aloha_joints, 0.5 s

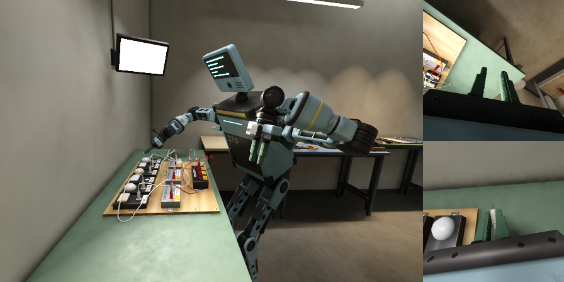R joints 119 88 -116 118 28 -42 -106, 512 -488 51, 73 -15 -66, -20 -98 0, 11. L joints 148 89 -95 127 -81 102 -139, 367 418 244, 20 1 -98, -3 100 0, 27. Torso joints 413. Base. Camera 849 909 443, -51 -83 -21, -86 51 5
[2.579, 1.553, -1.652, 2.222, -1.407, 1.782, -2.430, 0.24, 2.076, 1.533, -2.028, 2.060, 0.494, -0.740, -1.843, 0.10, 0.413, 0.000, 0.000, 0.000]

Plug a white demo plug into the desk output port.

[2.580, 1.553, -1.652, 2.223, -1.407, 1.782, -2.430, 0.24, 2.277, 1.201, -1.900, 2.096, 1.066, -1.438, -1.533, 0.00, 0.412, 0.000, 0.000, 0.000]
